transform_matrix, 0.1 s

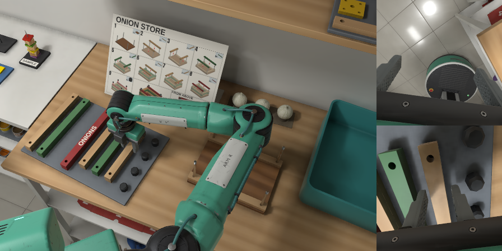R 539 -283 45, -1 0 -100, -78 -62 1, 36. L 646 252 211, 0 0 -100, 0 -100 0, 110. Base. Camera -114 -180 1060, 52 -25 -81, -40 -91 2
right matrix: 0.622 -0.783 -0.011 0.539 -0.783 -0.622 -0.002 -0.283 -0.005 0.010 -1.000 0.045; gripper: 0.036
left matrix: 1.000 0.000 -0.002 0.646 0.000 -1.000 0.001 0.252 -0.002 -0.001 -1.000 0.211; gripper: 0.110
base: 0.000 0.000 0.000

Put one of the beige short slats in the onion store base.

right matrix: 0.622 -0.783 -0.010 0.539 -0.783 -0.622 -0.001 -0.283 -0.006 0.009 -1.000 0.039
left matrix: 1.000 0.000 -0.001 0.646 0.000 -1.000 0.000 0.252 -0.001 0.000 -1.000 0.211
